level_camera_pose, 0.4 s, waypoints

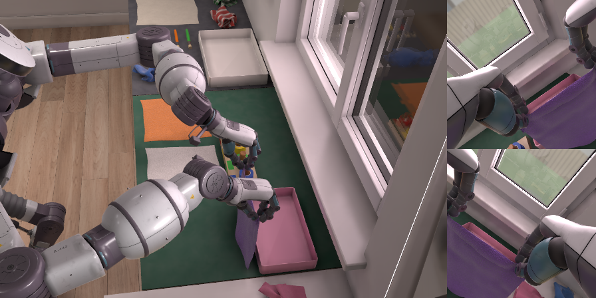R 135 1064 868, 17 98 4, 95 -17 26, 0, tips 22 51 152, 29 70 154, 6 69 153. L 103 1062 1055, 17 99 0, -98 17 -6, 0, tips 23 -50 152, 30 -70 154, 6 -67 154. Base. Camera 1287, 3 69 72, 100 -4 0
R534766467517598504595483526000t500500500i500500500m500500500 L526766514517599500402517494000t500500500i500500500m500500500 B500500500

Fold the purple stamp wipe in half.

R539758468520598505594480526000t501508498i500493497m500498499 L531758515520598500402520494000t500491497i500507498m500502499
